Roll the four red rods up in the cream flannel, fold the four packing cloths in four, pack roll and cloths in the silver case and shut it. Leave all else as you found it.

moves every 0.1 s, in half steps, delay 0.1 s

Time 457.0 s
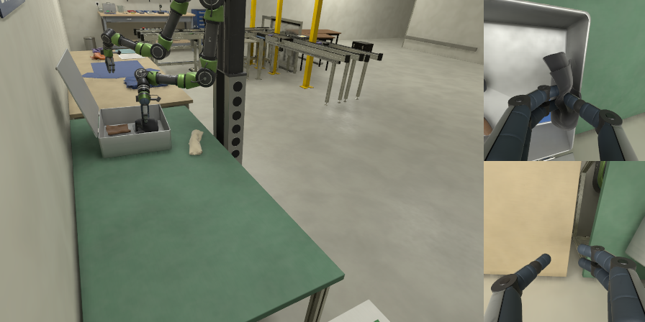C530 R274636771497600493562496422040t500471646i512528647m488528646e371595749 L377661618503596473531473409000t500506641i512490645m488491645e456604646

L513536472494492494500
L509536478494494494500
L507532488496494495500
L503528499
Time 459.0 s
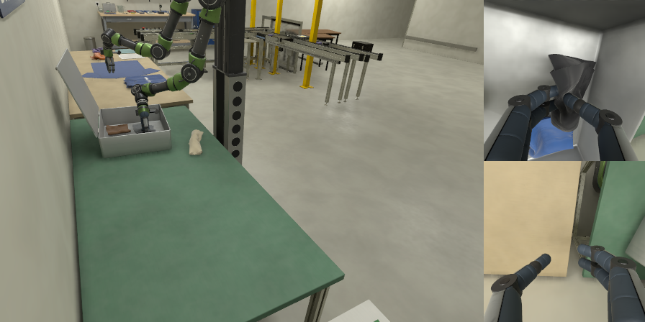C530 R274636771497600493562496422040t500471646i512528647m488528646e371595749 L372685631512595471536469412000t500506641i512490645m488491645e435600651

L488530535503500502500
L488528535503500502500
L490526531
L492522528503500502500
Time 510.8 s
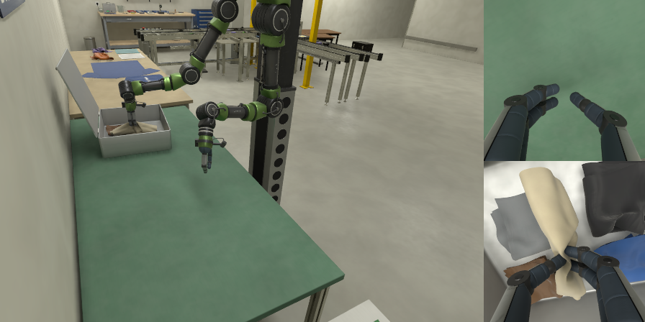C530 R347681651500600500523500403000t500495641i512508645m488508645e431607664 L468668520500600500497500400016t500517646i512484647m488484647e537621591

R510522480
R507522485
R506524490
R506522494
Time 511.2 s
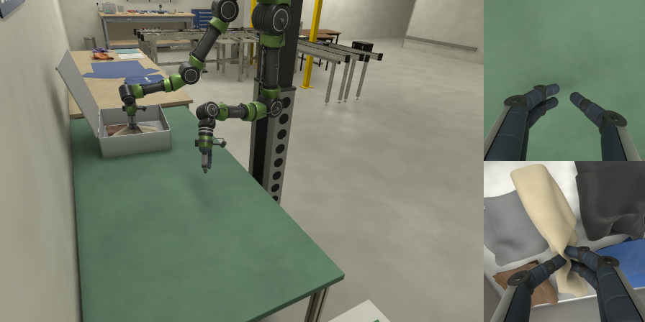C530 R348685648500600500523500403000t500495641i512508645m488509645e430606663 L468668520500600500497500400016t500517646i512484647m488484647e537621591

R505522496
R503522499
R502520501
R502516501
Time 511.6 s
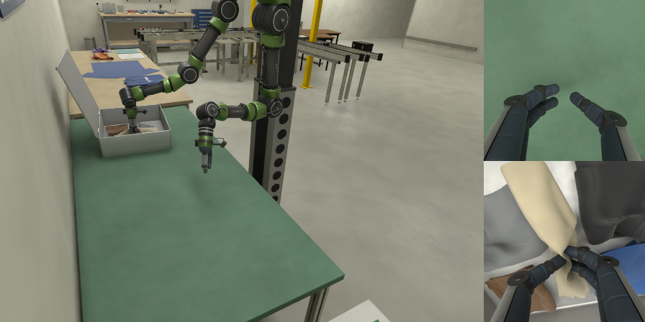C530 R349689647500600500523500403000t500495641i512508645m488508644e428605662 L468668520500600500497500400016t500517646i512484647m488484647e537621591

R502512501
R503508499
hold
hold
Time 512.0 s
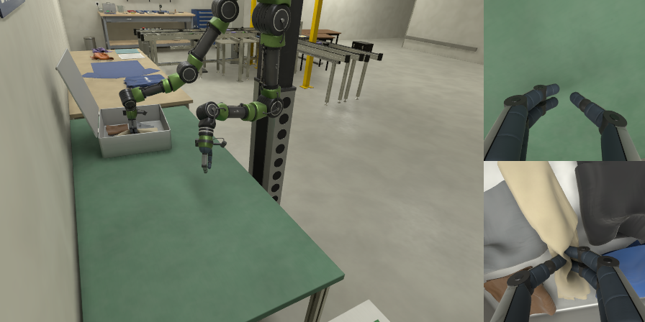C530 R348690647500600500523500403000t500495641i512508645m488508644e428605662 L468668520500600500497500400016t500517646i512484647m488484647e537621591

R503506502
hold
hold
hold
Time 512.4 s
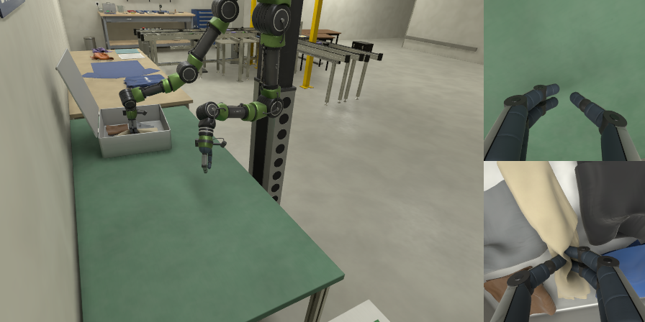C530 R348690647500600500523500403000t500495641i512508645m488508644e427605662 L468668520500600500497500400016t500517646i512484647m488484647e537621591

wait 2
R504502500t500514493i500487494m500487494
R504496500t500503499i500496498m500496498
R504494500t500491503i500506501m500506501
R503494502t500487504i500509502m500509502
R503494502t500482504i500514502m500514502
R503492502t500490503i500508502m500507502
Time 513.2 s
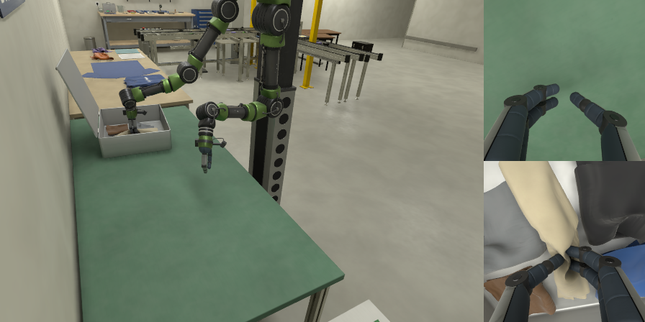C530 R348690647500600500523500403011t500486644i512514646m488514646e428605662 L468668520500600500497500400016t500517646i512484647m488484647e537621591

Rt500491501i500508501m500508501
R502494501t500496500i500504500m500504500
R502494501t500495500i500506500m500506500
Rt500498500i500503500m500503500
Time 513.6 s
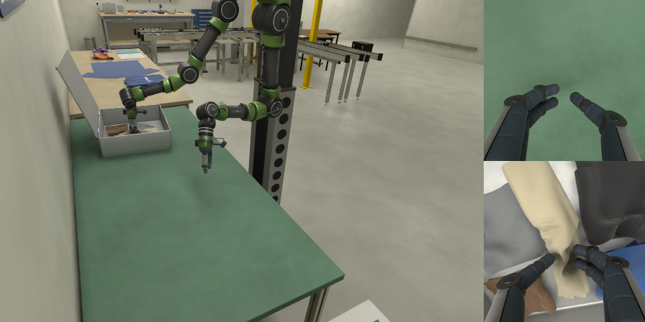C530 R349689647500600500523500403030t500475646i512523647m488523647e429605662 L468668520500600500497500400016t500517646i512484647m488484647e537621591

R502494501t500496500i500505500m500505500
R502492501
R503484499t500496500i500504500m500504500
R503476499t500497500m500503500
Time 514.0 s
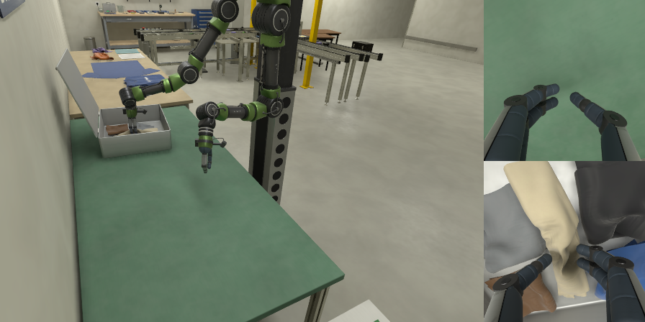C530 R349688647500600500523500403039t500471646i512528647m488527647e429606662 L468668520500600500497500400016t500517646i512484647m488484647e537621591

R503464499
R502456501t500498500i500502500m500502500
R502450501
R502450501
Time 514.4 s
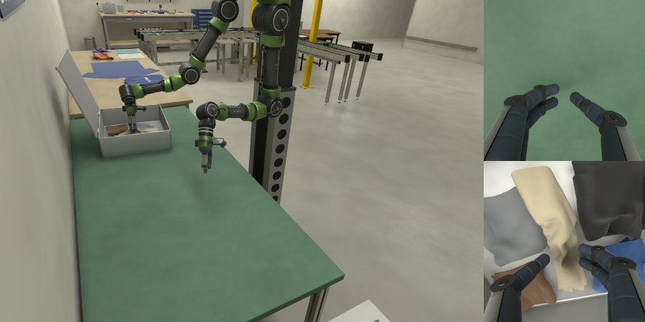C530 R349682647500600500523500403044t500469646i512530647m488530647e431607663 L468668520500600500497500400016t500517646i512484647m488484647e537621591

R502458501
R502468501
R502480501
R502490501
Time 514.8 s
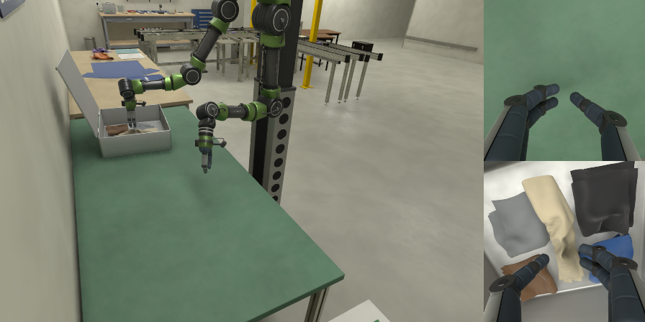C530 R349676647500600500523500403045t500468646i512531647m488530647e432608664 L468668520500600500497500400016t500517646i512484647m488484647e537621591

hold
hold
hold
hold
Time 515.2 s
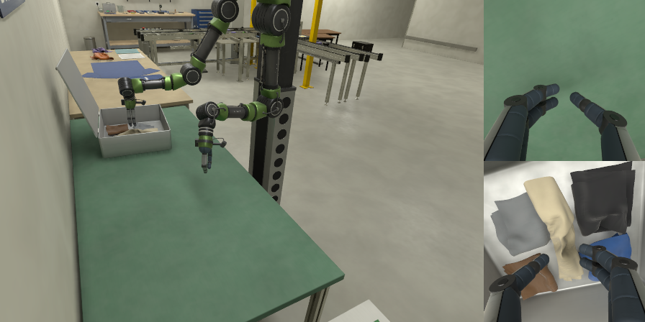C530 R349675647500600500523500403045t500468646i512531647m488530647e432608664 L468668520500600500497500400016t500517646i512484647m488484647e537621591

hold
hold
hold
hold
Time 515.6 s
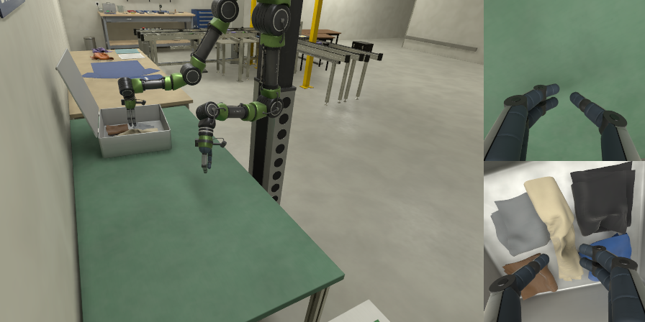C530 R349675647500600500523500403045t500468646i512531647m488530647e432608664 L468668520500600500497500400016t500517646i512484647m488484647e537621591

hold
hold
hold
hold
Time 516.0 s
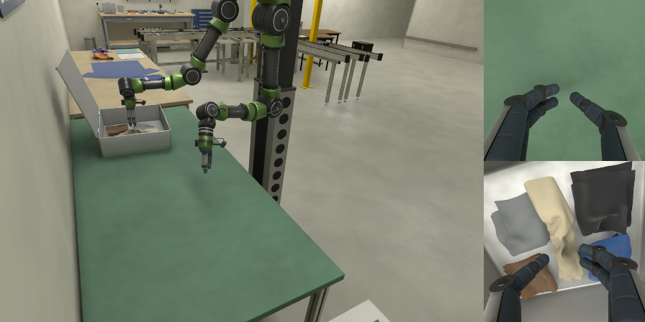C530 R349675647500600500523500403045t500468646i512531647m488530647e432608664 L468668520500600500497500400016t500517646i512484647m488484647e537621591

hold
hold
hold
hold
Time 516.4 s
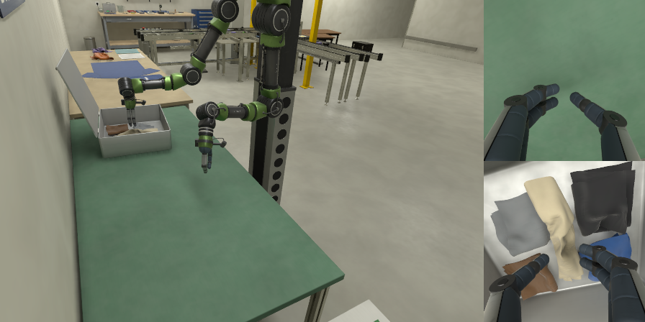C530 R349675647500600500523500403045t500468646i512531647m488530647e432608664 L468668520500600500497500400016t500517646i512484647m488484647e537621591

hold
hold
hold
hold
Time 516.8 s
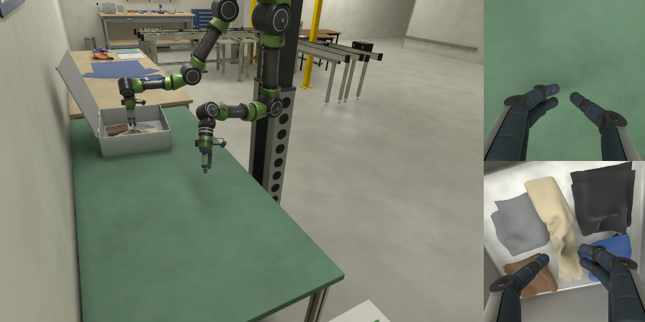C530 R349675647500600500523500403045t500468646i512531647m488530647e432608664 L468668520500600500497500400016t500517646i512484647m488484647e537621591

R502500508498500499500t500501500i500499500m500499500
R503500518494498498500t500504500i500496500m500496500
R504504531486498496500t500507499i500494499m500495499
R506508544479496496500t500503500i500496500m500497500
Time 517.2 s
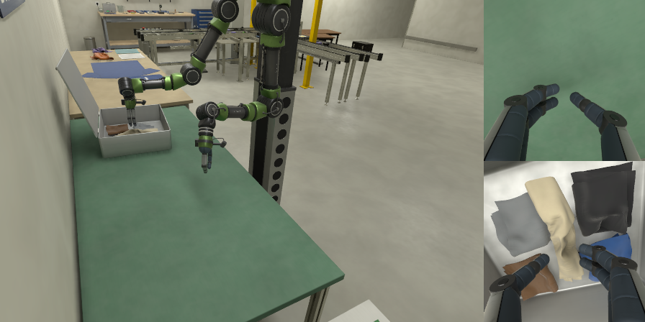C530 R349675649501600498524498403041t500470646i512529647m488529647e433608665 L468668520500600500497500400016t500517646i512484647m488484647e537621591

R506512554473496495500t500503499i500497499m500497499
R508516559471496494500t500510497i500491498m500491498
R508520559469496492500t500504500i500495500m500495500
R507522556471496494500t500503501
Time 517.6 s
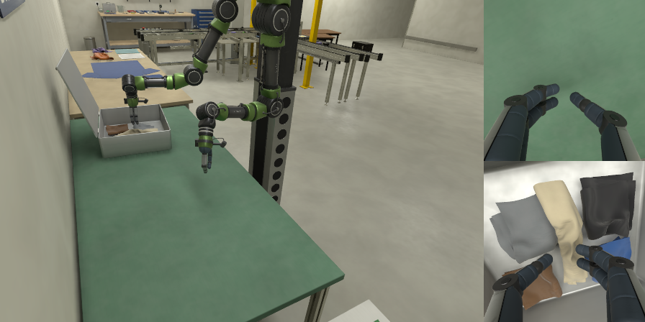C530 R350678657505598483526482405027t500478644i512522646m488523645e435611672 L468668520500600500497500400016t500517646i512484647m488484647e537621591

R507524549474496493500t500501502i500498501m500498501
R508526540478496493500t500505499i500496499m500496499
R506528528482498495500t500502500i500498500m500498500
R504530519486500496500t500507498i500494499m500495499
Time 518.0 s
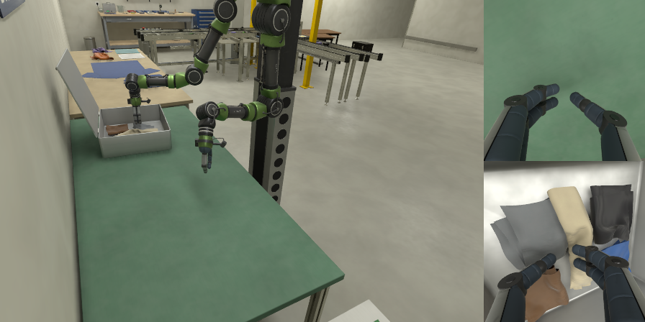C530 R350682664510594469527467409021t500481645i512519646m488519646e435611677 L468668520500600500497500400016t500517646i512484647m488484647e537621591

R504534512489500498500t500499501i500501501m500500501
R504536509492500497500t500498501
R505534508494500498500
R503530507496500500500
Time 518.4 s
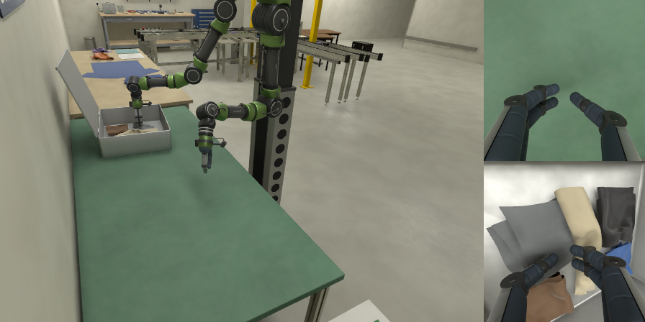C530 R351688667511592463526461412020t500481645i512518647m488518646e433610679 L468668520500600500497500400016t500517646i512484647m488484647e537621591

R502524504
R501520503
R502514501
R501510503
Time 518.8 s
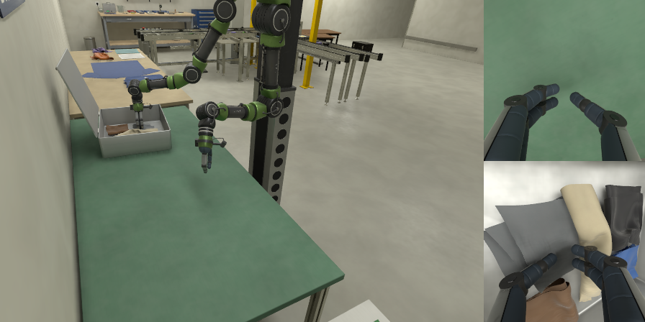C530 R351692667512591461526459412021t500480645i512519647m488518647e432610679 L468668520500600500497500400016t500517646i512484647m488484647e537621591

R501506506
R499504509
R497500512
R495500516
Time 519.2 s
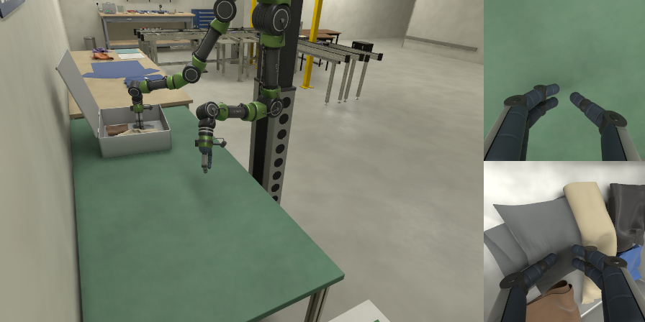C530 R351693668512591461526460412020t500482645i512519647m488518647e431609679 L468668520500600500497500400016t500517646i512484647m488484647e537621591

R495498518t500497501
R494500520
R497498517t500496501
R496498514
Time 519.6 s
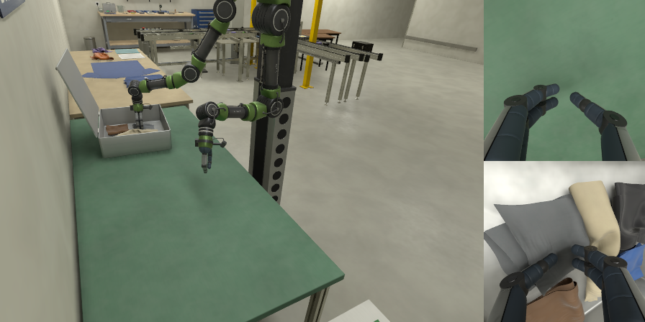C530 R349693671512591461526460412020t500481645i512519647m488518647e430609680 L468668520500600500497500400016t500517646i512484647m488484647e537621591

R499492509
R498488506
R501480503
R502472501t500499500
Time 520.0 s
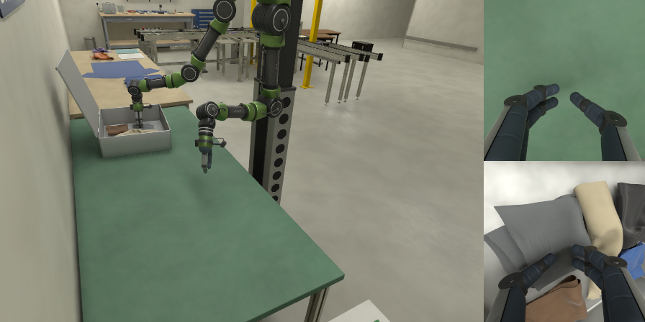C530 R349692672512591461526460412023t500479646i512519647m488518647e430609681 L468668520500600500497500400016t500517646i512484647m488484647e537621591

R504464498502500501500t500500499
R503456495506500502500t500501500
R504448493511500502500t500502500
R505442492516500505500
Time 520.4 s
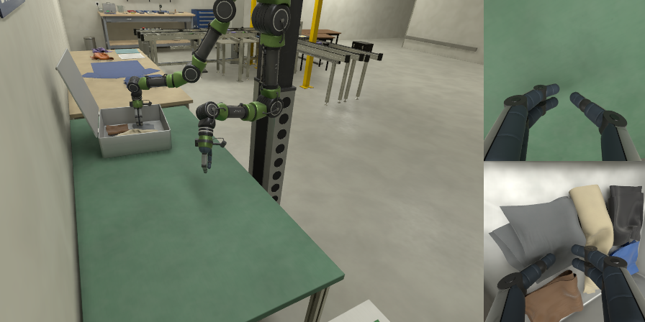C530 R349687672511592463526461411023t500479646i512519647m488518647e432610680 L468668520500600500497500400016t500517646i512484647m488484647e537621591

R506440490517500506500
R507444488518500505500
R506454490517500503500
R505466492512500503500
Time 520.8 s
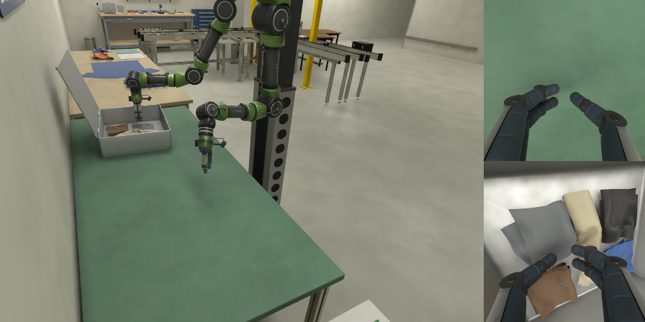C530 R349677671508596472527471408021t500480646i512519647m488519647e436612678 L468668520500600500497500400016t500517646i512484647m488484647e537621591

R503480495
hold
hold
hold
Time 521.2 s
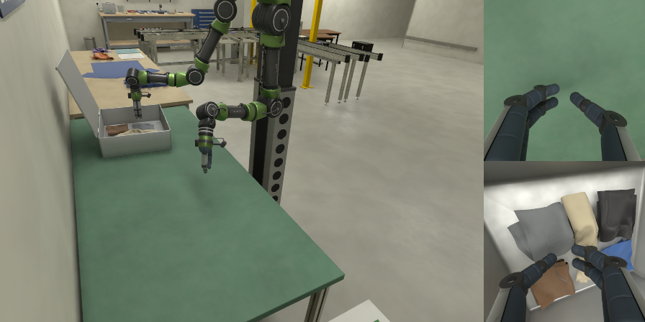C530 R350674670507597476527475407021t500480646i512519647m488519647e436612677 L468668520500600500497500400016t500517646i512484647m488484647e537621591

hold
R501488498502496501500
R502476494503494502500t500499500i500501500m500502500
R499454487506488502500
R497438479508484503500t500498500i500502500m500502500
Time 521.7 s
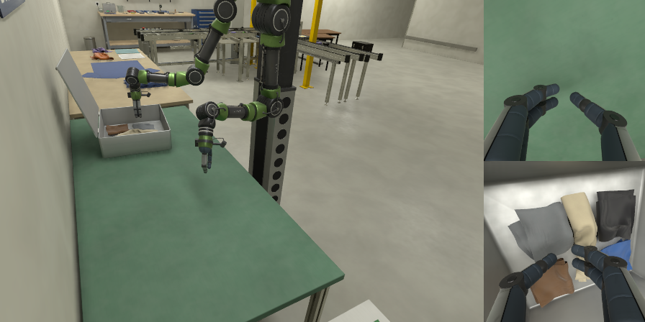C530 R349672669507597478529477407022t500480646i512519647m488519647e437612677 L468668520500600500497500400016t500517646i512484647m488484647e537621591

R493418474511480505500
R492408467511476505500t500498500i500502500m500502500
R491402466513474506500
R490402463513472506500t500498500i500502500m500502500
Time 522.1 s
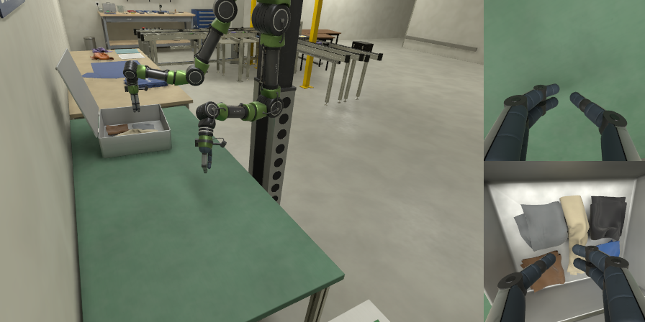C530 R348659665507599484541483410026t500478646i512521647m488521647e436611674 L468668520500600500497500400016t500517646i512484647m488484647e537621591

R488404462513470506500
R486404458510468506500t500498500i500502500m500502500
R483402456512466507500
R479398451511464509500t500498500i500502500m500502500
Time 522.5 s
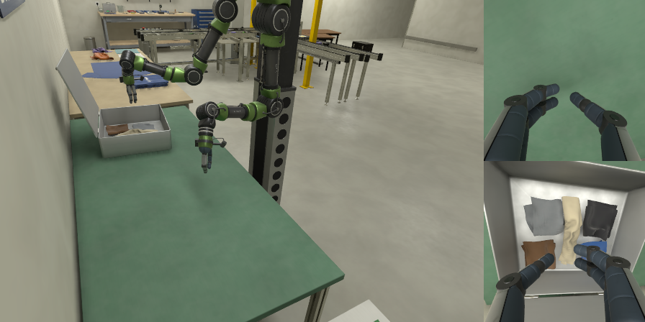C530 R346643659505600492556491418030t500476646i512523647m488523647e433609670 L468668520500600500497500400016t500517646i512484647m488484647e537621591

R476396445512462510500
R472394442511460512500t500498500i500502500m500502500
R470392439511458512500
R467392436510456514500i500502500m500502500
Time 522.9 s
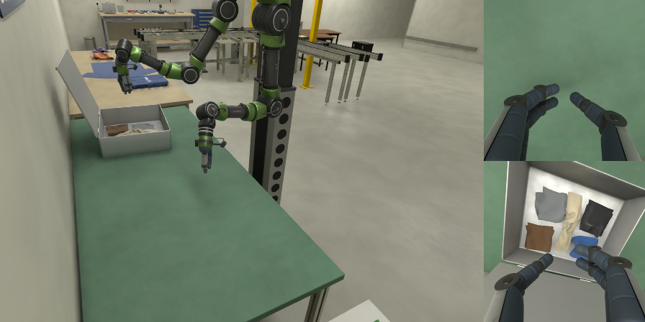C530 R341626650500600500573500432034t500474646i512525647m488525647e428605664 L468668520500600500497500400016t500517646i512484647m488484647e537621591

R465392435510456514500
R463396434509456515500t500499500
R462402436508458514500
R460406437507460516500t500498500i500501500m500501500
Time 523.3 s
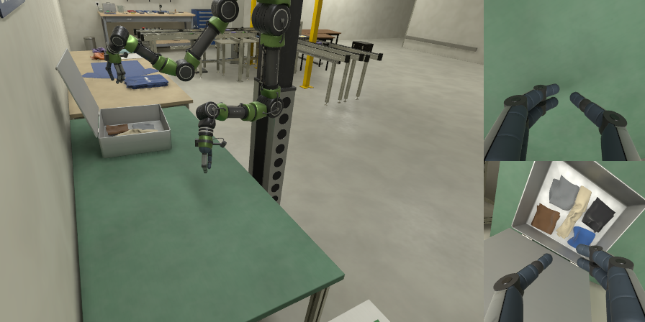C530 R335609639492600505588510453036t500473646i512526647m488526647e422599657 L468668520500600500497500400016t500517646i512484647m488484647e537621591

R455408436505460515500
R451408436505460515500i500502500m500502500
R446408433502460515500
R442410430502462515500t500499500
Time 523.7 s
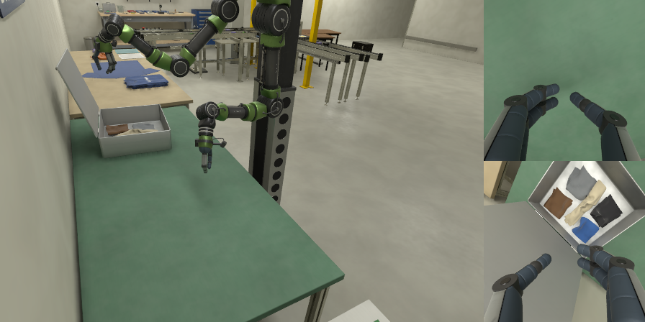C530 R327593628482598505595518475039t500471646i512528647m488528647e415591651 L468668520500600500497500400016t500517646i512484647m488484647e537621591

R440414429501464517500
R438422433500466514500
R440438438500470514500
R440456446500474512500
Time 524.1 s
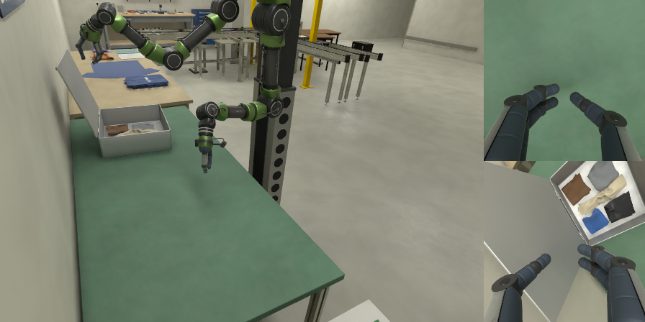C530 R316580616474596502596526495040t500470646i512528647m488528647e409581646 L468668520500600500497500400016t500517646i512484647m488484647e537621591

R443476452498480511500
R444492458499484509500
R446502461497488508500
R446508461497490508500
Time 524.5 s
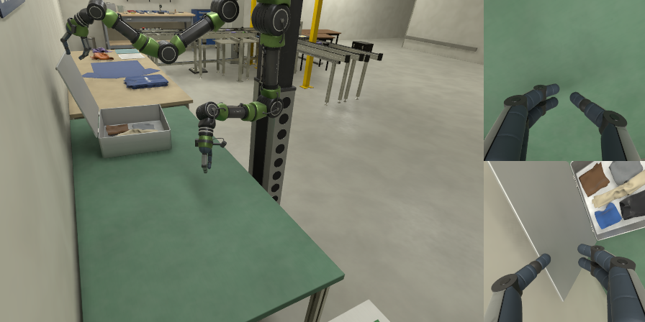C530 R306576608468595499595532506041t500470646i512528647m488528647e405574644 L468668520500600500497500400016t500517646i512484647m488484647e537621591

R450512466498490506500
R455512470498492506500
R466510479500494504500
R476506485
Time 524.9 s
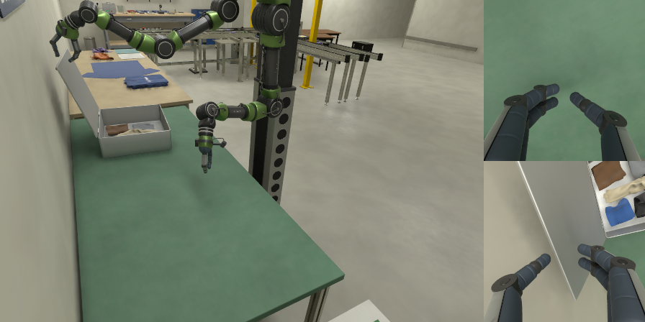C530 R297578602466594496593534511041t500470646i512528647m488528647e402568642 L468668520500600500497500400016t500517646i512484647m488484647e537621591

R488502493
R495500497499498502500
hold
hold
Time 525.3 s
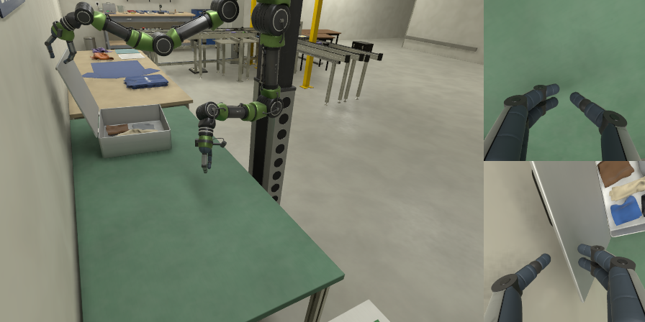C530 R294579600465594496593535512041t500470646i512528647m488528647e401566642 L468668520500600500497500400016t500517646i512484647m488484647e537621591

R503498502
hold
R503502502
R502510501
R502520501
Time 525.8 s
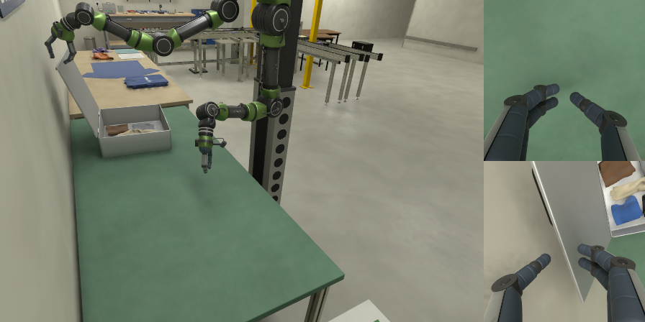C530 R294580600465593495593536512041t500470646i512528647m488528647e401567642 L468668520500600500497500400016t500517646i512484647m488484647e537621591

R502530501
R504536500
R506538502
R508536503
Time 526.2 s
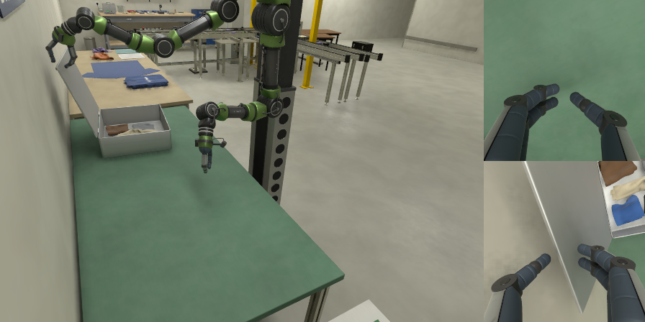C530 R294585600465594495593535512041t500470646i512528647m488528647e402569643 L468668520500600500497500400016t500517646i512484647m488484647e537621591

R508530503
R510522504
R513510506499500502500
R518504509
